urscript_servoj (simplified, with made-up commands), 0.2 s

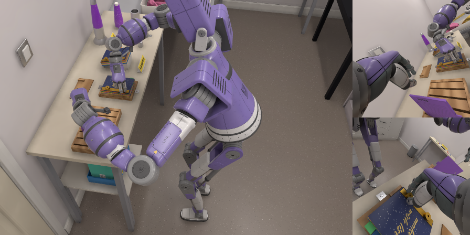R joints 90 46 -86 92 111 -65 -74, 439 -122 909, 1 -1 -100, -32 95 -1, 11, tips 12 32 124, 24 57 125, 6 59 126, -10 40 61. L joints 63 56 -41 107 95 -44 -29, 518 128 1056, 24 -39 -89, -47 75 -46, 13, tips 15 -33 124, 24 -61 125, 7 -61 125, -10 -40 66. Torso joints 477. Base. Camera 27 939 2012, 8 -64 -77, -99 -15 2
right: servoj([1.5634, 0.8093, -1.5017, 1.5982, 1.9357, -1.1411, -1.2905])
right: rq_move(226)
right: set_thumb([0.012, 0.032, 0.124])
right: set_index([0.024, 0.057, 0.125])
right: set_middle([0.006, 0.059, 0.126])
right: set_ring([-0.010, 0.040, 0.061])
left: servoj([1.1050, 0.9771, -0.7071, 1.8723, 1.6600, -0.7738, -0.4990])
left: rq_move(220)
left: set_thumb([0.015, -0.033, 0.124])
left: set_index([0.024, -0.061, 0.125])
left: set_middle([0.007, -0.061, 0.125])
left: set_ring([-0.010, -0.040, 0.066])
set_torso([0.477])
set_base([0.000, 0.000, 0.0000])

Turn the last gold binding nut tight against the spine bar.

right: servoj([1.5816, 0.9437, -1.5720, 1.8060, 1.7439, -0.8263, -0.7686])
right: rq_move(255)
right: set_thumb([0.017, 0.052, 0.118])
right: set_index([0.022, 0.047, 0.121])
right: set_middle([0.006, 0.047, 0.120])
right: set_ring([-0.010, 0.040, 0.058])
left: servoj([1.1098, 0.9770, -0.7060, 1.8727, 1.6593, -0.7767, -0.4961])
left: set_middle([0.006, -0.060, 0.125])
set_torso([0.476])
set_base([0.000, 0.000, 0.0001])
